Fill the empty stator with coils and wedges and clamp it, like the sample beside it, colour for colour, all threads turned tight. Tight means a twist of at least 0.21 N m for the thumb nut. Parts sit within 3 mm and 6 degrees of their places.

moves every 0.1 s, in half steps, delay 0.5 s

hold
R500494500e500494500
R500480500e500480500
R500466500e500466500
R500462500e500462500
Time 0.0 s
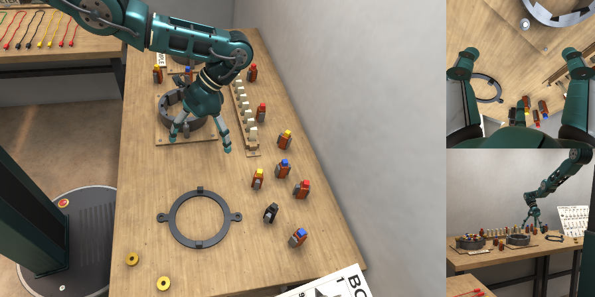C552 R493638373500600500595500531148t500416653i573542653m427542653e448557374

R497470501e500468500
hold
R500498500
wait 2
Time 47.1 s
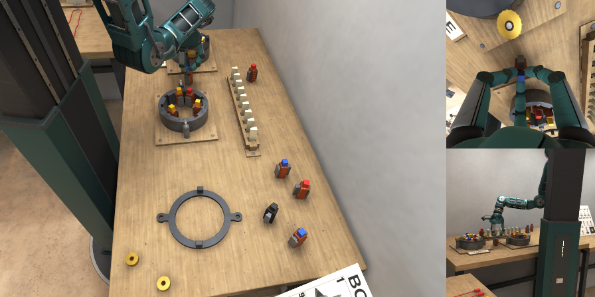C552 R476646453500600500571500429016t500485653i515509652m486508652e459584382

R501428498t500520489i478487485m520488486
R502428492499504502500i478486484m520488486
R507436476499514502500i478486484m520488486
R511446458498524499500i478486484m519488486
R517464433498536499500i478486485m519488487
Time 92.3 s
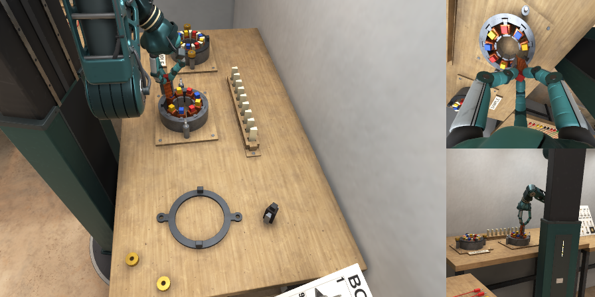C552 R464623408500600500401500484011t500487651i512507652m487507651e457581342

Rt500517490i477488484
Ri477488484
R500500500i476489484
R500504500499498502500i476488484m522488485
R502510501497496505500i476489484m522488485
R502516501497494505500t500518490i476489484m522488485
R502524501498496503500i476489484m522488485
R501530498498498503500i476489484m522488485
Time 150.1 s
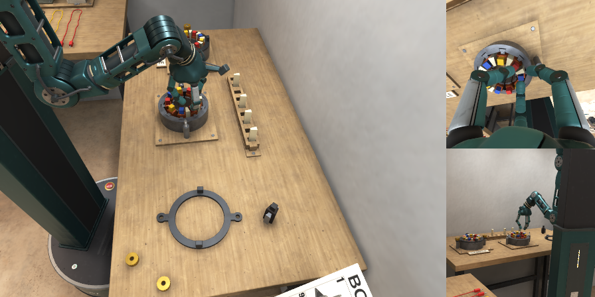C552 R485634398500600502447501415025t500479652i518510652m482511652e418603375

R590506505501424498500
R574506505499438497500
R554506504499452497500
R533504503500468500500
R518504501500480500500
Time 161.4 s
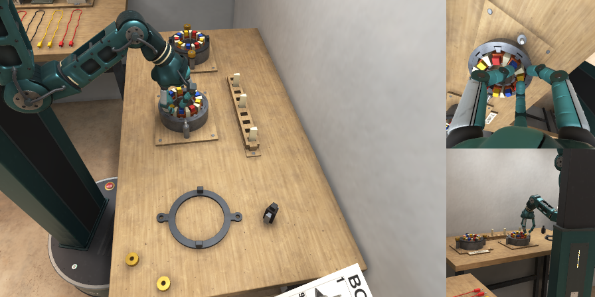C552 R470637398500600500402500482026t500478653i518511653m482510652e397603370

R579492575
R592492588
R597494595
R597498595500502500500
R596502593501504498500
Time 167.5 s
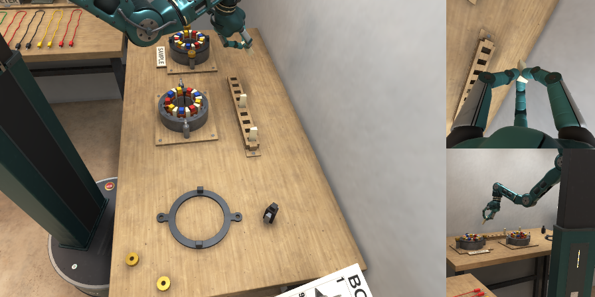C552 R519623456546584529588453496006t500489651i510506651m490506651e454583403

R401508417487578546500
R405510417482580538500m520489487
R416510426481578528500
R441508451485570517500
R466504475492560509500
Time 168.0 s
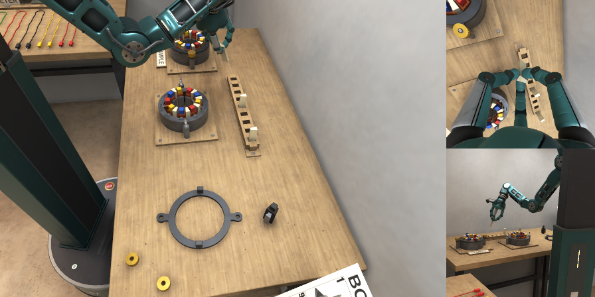C552 R498622445520596520574498433006t500489651i510506651m490506651e444593393

R483502490498542503500
R491502495500526500500
R498500499500512500500
R500500500500504500500
hold
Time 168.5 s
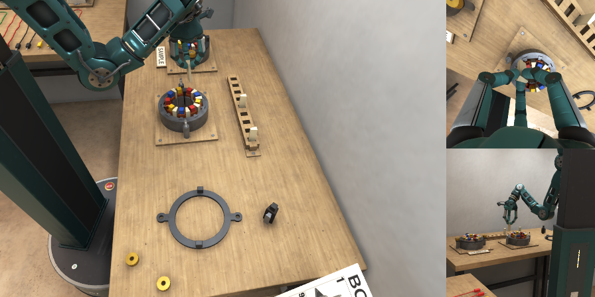C552 R477624427501600500516500401006t500489651i510506651m490506651e428601384

hold
hold
R500506500
R502516501499500502500
R501526503498502503500m520490487
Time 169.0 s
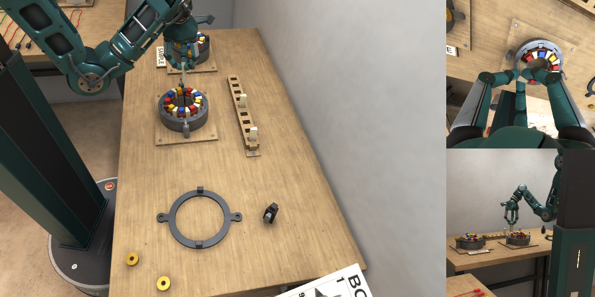C552 R475624426500600500498500400006t500489651i510506651m490506651e425601383

R499532502i483490489m520490487
R500528500m520490487
R501520498m521490487
R500510496m521490487
R500504493m521490487
R501500491m521490487
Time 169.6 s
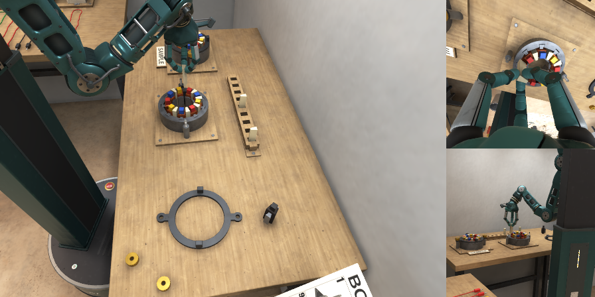C552 R476627426499600499498499400006t500489651i510506651m490506651e424601383

R500500488m520490487
R500500488m520490487
R498502492t500512494m520490487
R500504496m520490487
R500510500m520490487
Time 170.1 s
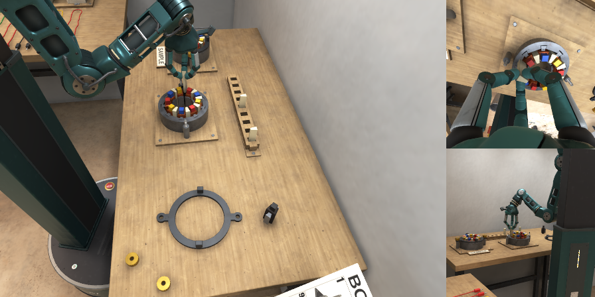C552 R476632426499600499497499400006t500489651i510506651m490506652e422602382

R501516503497500501500m520490487
R499520502i484490490m520491488
R501522503501500498500m519491488
R499524502503500499500t500511494i484491490m519491488
R500520500503500499500m519491488
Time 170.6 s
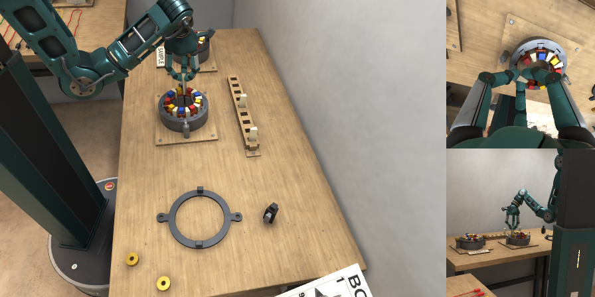C552 R476633424499600499497499400006t500489651i510506651m490506652e421602381

R500514500t500508496i488493494m515493492
R500508500t500503499i496498498m505498498
Rt500499500i501500500m499500500
Rt500499500
Rt500498499i501501499m499501499
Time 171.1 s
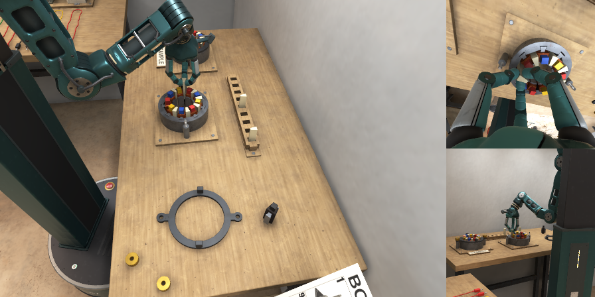C552 R475638424499600499498499400006t500489651i510506651m490506652e419603380

Rt500498500i502501500m498501500
Rt500494500i505503500m495503500
Rt500494500i506504500m494504500
Rt500494501i505503501
hold
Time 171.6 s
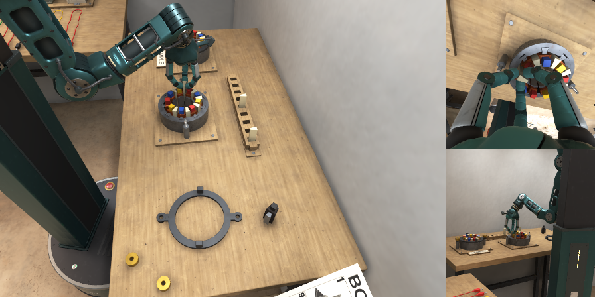C552 R475640424499600500498500400011t500487652i512507652m488507652e419603380

Rm499501501
hold
hold
hold
R500490500
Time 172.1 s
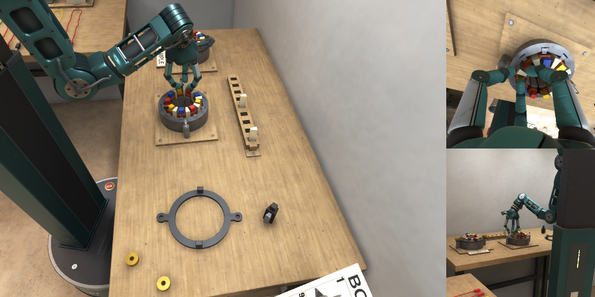C552 R475640424499600500498500400025t500479652i518510652m482510652e419603380

R500480500
R502478501
R504480500
R515486498500494500500
R531492495500488500500
R555494494500480500500
R581492490500470500500
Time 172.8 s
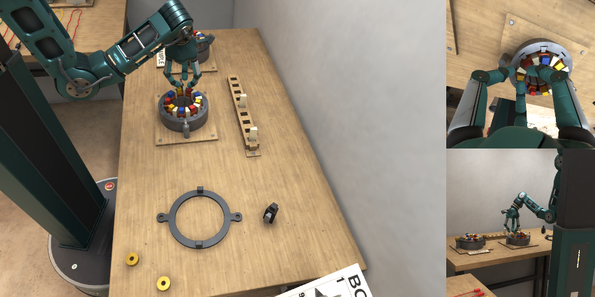C552 R475636424499600500498500400026t500479653i518511653m482511653e420603380

R608494488502458501500
R624496484502450501500
R621500484500448500500
R611506485501450498500
R592508487501458498500
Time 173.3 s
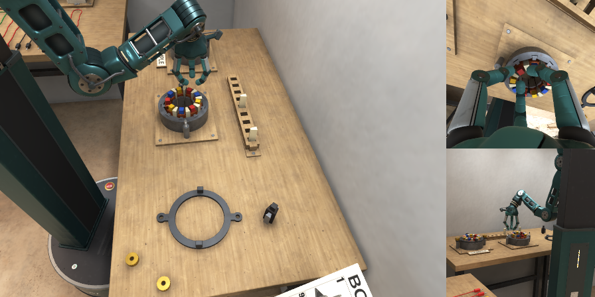C552 R484634423499600500509500400026t500479653i518511653m482511653e427601382

R569506490501466498500
R544506493500476500500
R525504497498486499500
R513502498499494497500
hold
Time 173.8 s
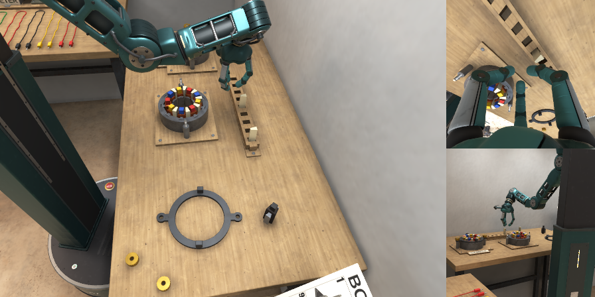C552 R516634419499600500553501415026t500479653i518511653m482511653e462582388

R500500500500500500500
hold
hold
R500506500500498500500
R498514499500496500500
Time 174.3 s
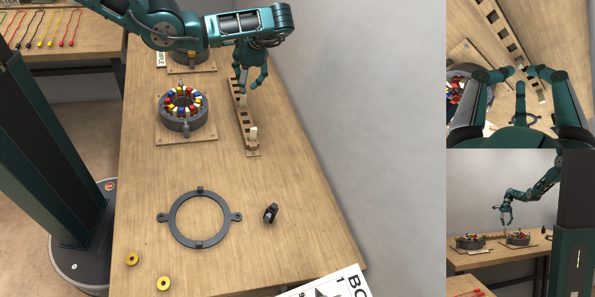C552 R523635418500600500563500422026t500479653i518511653m482511653e470573389

R498522499500494500500
R499530502501492498500
R499536502
R498536499t500503500i497499500m503498500
R500526500t500505500i496497500m505497500
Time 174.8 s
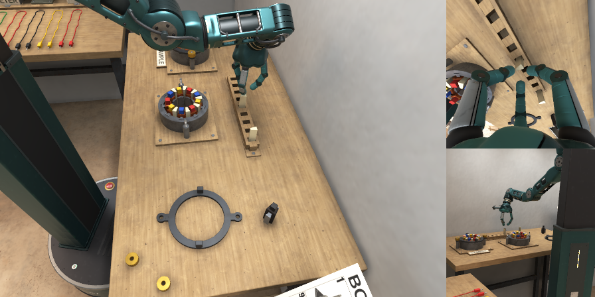C552 R523636418500600500564500423026t500479653i518511653m482511653e471573389

R500516500t500505500
Rt500505500i495497500m505497500
R500502500t500505500i495497500m504497500
Rt500503499i496498498m505497498
Rt500511495i486492492m514492492
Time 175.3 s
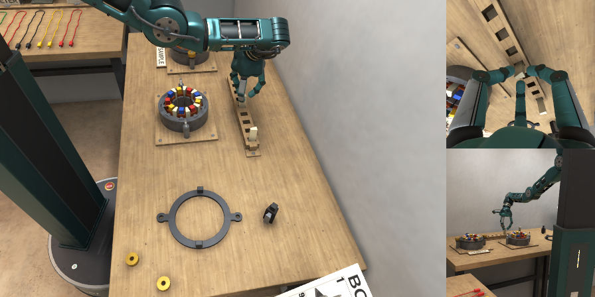C552 R523645418500600500567500425021t500481653i517510653m484509653e472571390

R500498500t500511494m514492491
R500486500t500511494i487492492m514492491
R500470500t500512493i486492491m515491490
R498448499i485491491m516491490
R500432500500502500500t500513493i484491490m517490489
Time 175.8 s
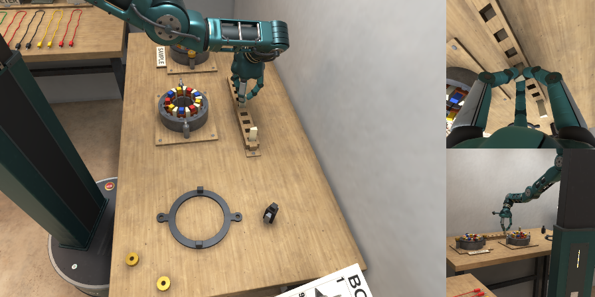C552 R523646418500600500567500425009t500487652i511507652m489506652e473570390

R502428501501512498500t500515493i483490489m519489488
R506430506503520495500t500515492i482490488m519489487
R513448513505508487500
R523466521507488476500t500514492i483490489m518489488
R529484529508462463500i484491490
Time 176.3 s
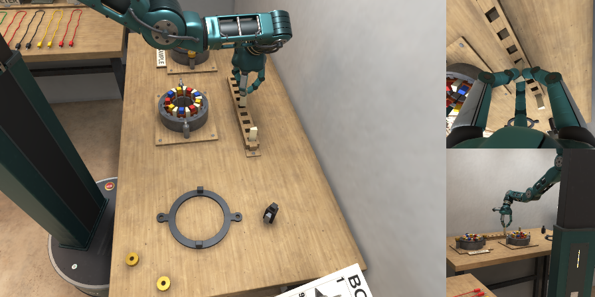C552 R523636418501600501566500425007t500488651i510506651m490506652e470573389

R533496534504442454500t500513493m517490489
R533502531496430449500
R531502526488428446500i485491491
R524500519481424446500
R517494510473424449500
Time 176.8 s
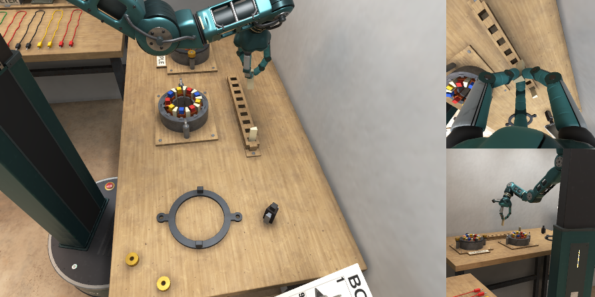C552 R528623422518598507569493428007t500488652i510506651m490506652e467577390

R511492502465424453500i485491491m516490490
R506492494459424459500
R497492486452424467500
R487494478447424473500
R479494473441424481500t500512493i486492491m516490490
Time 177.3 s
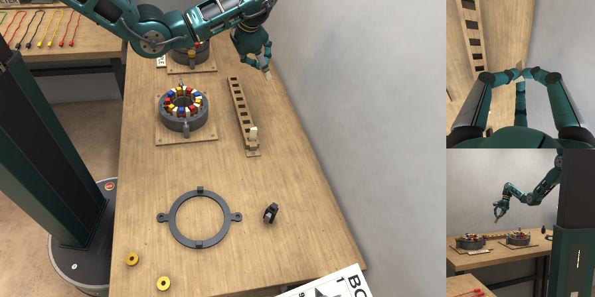C552 R536623429552583520585450487007t500488652i510506651m490506652e461582393

R471496471438426491500
R460498469436430501500
R449500469437430509500
R431498470438428514500t500514492i485491490m517489488
R413496471442428519500
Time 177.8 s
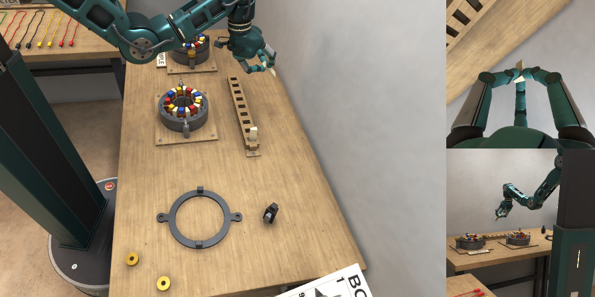C552 R535621425559577526550441563007t500488652i510506651m490506652e453587395

R389498471449428523500i484490490m518489488
R372502472457428525500t500515492m518488488
R364506474467430527500i483490489m519488487
R364510474477432526500m519488487
R367512474486436527500m518488488
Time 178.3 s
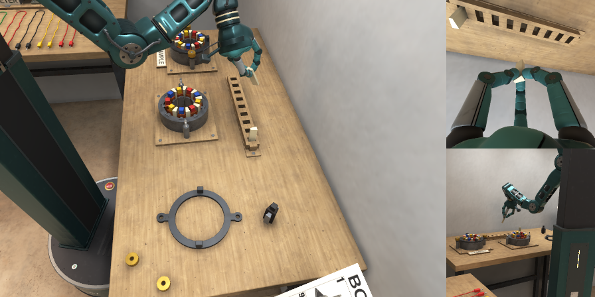C552 R519621416539591511495490599007t500488651i510506651m490506652e443592396

R374512473491440527500
R393510473494448522500
R413508474497458517500i484490490m518488488
R440506480498472511500
R463504487498482508500i484490490m518488488
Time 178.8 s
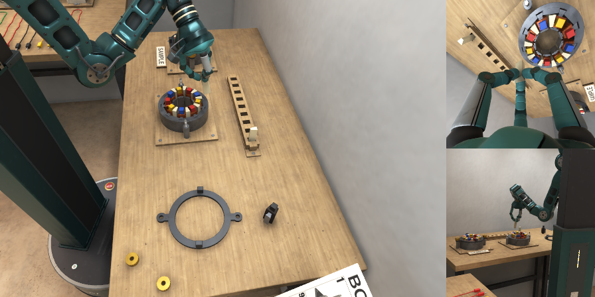C552 R483622409514599502437508578007t500488651i510506651m490506652e421602386

R483502494i484490490m518488488
Ri484490490m518488488
Ri484490490m518488488
Rt500514492i484490490m517488488
Ri485490490m517488488
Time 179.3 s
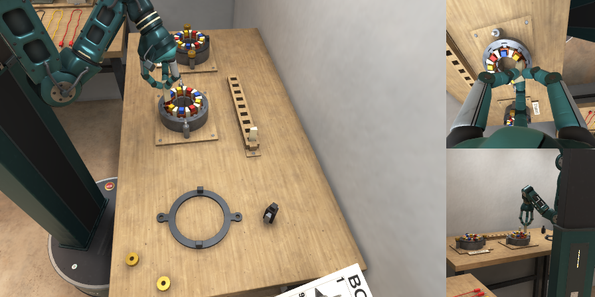C552 R462624403501600500415501552007t500488651i510506651m490506652e408604375

Rm517488488
Rt500515492i484490490m518488488
Ri484490490m518488488
Ri484490490m518488488
R499508502501498498500i484490490m518488488
R499516502501496498500i484490490m518488488
R497526501502494497500i485490490m517488488
R499532502i485490490m517488488
R498530499501496498500m517488488
